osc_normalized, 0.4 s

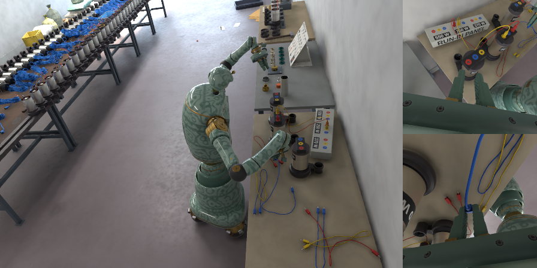R 406 -321 154, -13 32 -94, -92 -39 0, 12. L 450 338 387, 37 -59 -72, -84 -54 0, 19. Base. Camera 232 -1660 1428, -13 78 -61, 99 3 -17

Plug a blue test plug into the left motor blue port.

[0.033, 0.427, 0.435, -0.339, -0.236, 0.537, 1.00, 0.000, 0.000, 0.000, 0.000, 0.000, 0.000, 0.65, 0.000, 0.000, 0.000]
